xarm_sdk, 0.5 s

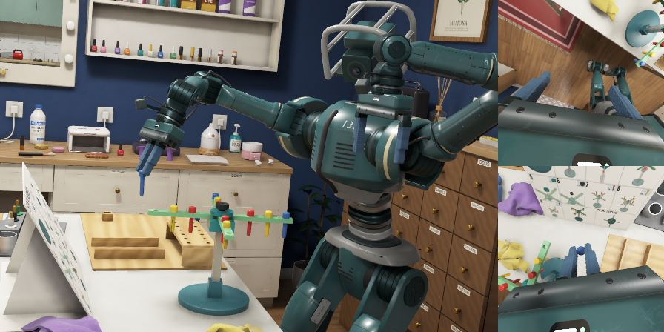R 601 -119 290, 47 9 -88, 17 -98 -1, 15. L 297 349 418, 0 0 -100, 0 -100 0, 110. Base. Camera 1264 1336 603, -54 -82 -17, -84 54 10
right.set_servo_cartesian([601.2, -118.8, 289.5, -179.5, -28.5, 9.8])
right.set_gripper_position(117)
left.set_servo_cartesian([297.5, 348.8, 417.7, -180.0, 0.0, 0.0])
left.set_gripper_position(850)
base.move(0.0, 0.0, 0.0)

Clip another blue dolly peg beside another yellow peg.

right.set_servo_cartesian([609.7, -18.1, 303.4, -179.7, -30.5, 19.5])
right.set_gripper_position(3)
left.set_servo_cartesian([297.3, 349.0, 417.7, -180.0, 0.0, 0.0])
